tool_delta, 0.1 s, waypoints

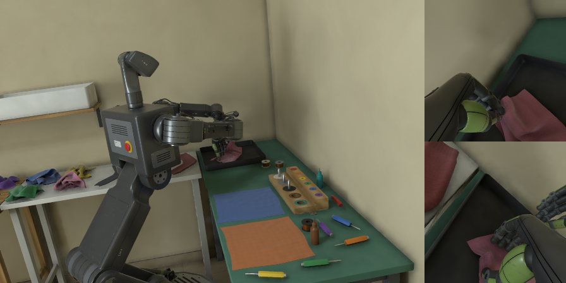R -43 644 1852, 8 100 3, -5 -3 100, 41, tips 15 19 124, 21 75 125, 4 75 125, -13 76 121, -27 78 109. L 26 585 1956, 1 100 0, -33 1 -94, 0, tips 12 -45 124, 22 -50 125, 3 -51 127, -13 -47 122, -28 -48 110. Base. Camera 663, -4 29 96, 99 12 0

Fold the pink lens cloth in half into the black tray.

R500500505501500500501t498498499i500501500m500501501r500500500l500500500 L500500500t509461476i497521489m502514492r500500500l500500500 B500500500
